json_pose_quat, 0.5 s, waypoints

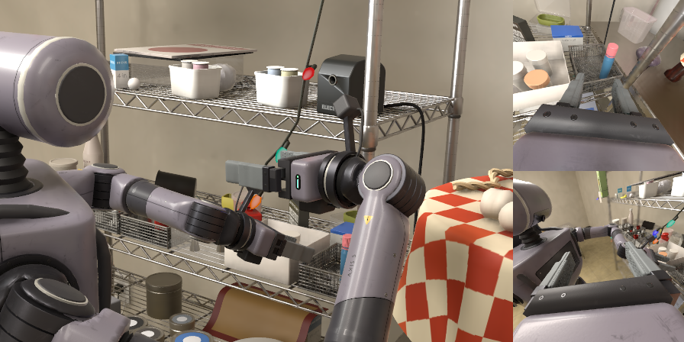R 377 -119 343, -29 95 -7, 96 29 -3, 94. L 595 135 101, 91 3 -41, 3 -100 -1, 52. Camera -75 -937 581, 46 85 -25, 88 -47 2
{"right": {"position": [0.377, -0.119, 0.343], "rotation": [0.551, -0.445, -0.583, -0.399], "gripper": 0.094}, "left": {"position": [0.595, 0.135, 0.101], "rotation": [0.012, -0.838, -0.011, -0.545], "gripper": 0.052}}

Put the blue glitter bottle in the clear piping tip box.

{"left": {"position": [0.651, 0.117, 0.101], "rotation": [-0.023, -0.843, 0.047, -0.535]}}
